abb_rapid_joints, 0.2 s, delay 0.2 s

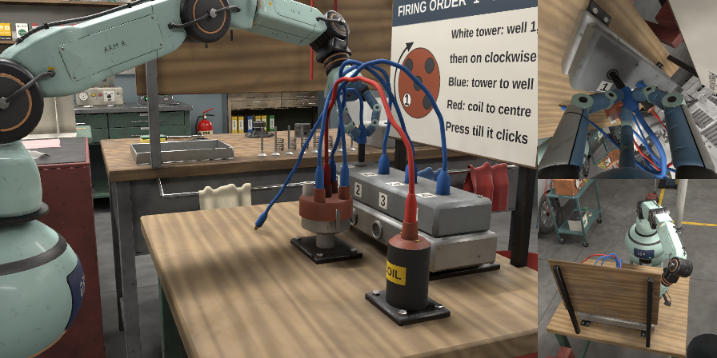R joints -20 56 37 -34 91 108, 646 99 195, 5 -55 -84, 7 -83 55, 16, tips 0 -14 145, 15 8 144, -15 8 144. Torso joints 290. Base. Camera 102 -856 326, 33 92 -21, 94 -34 -1
MoveAbsJ [-20.4,56.1,36.9,-34.3,90.5,108.4], vmax, fine, tool0;
g_MoveTo 15.8;
Set_thumb [0.0,-14.4,144.8];
Set_index [14.9,7.6,144.0];
Set_middle [-14.8,7.6,144.4];
Set_torso [289.7];
Set_base [0.0,0.0,0.0];

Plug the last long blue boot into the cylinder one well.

MoveAbsJ [-20.2,57.7,34.5,-33.7,91.7,107.3], vmax, fine, tool0;
g_MoveTo 13.1;
Set_thumb [0.0,-1.4,138.8];
Set_index [-21.1,-5.4,115.0];
Set_middle [21.2,-4.4,116.4];
